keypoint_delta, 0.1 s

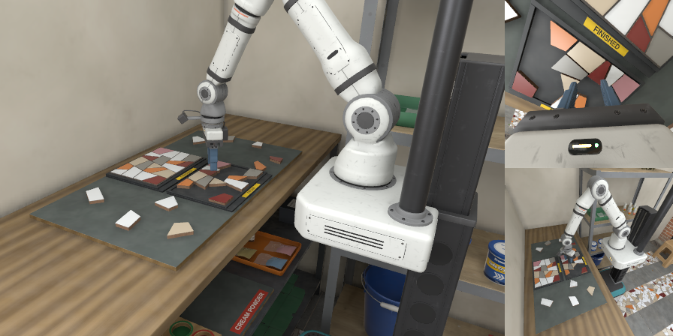R -105 505 1174, 0 100 0, -22 0 98, 44. Base. Camera 573, 1 40 92, 100 -4 0

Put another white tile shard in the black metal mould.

R484498564510499477491499524 B500500500
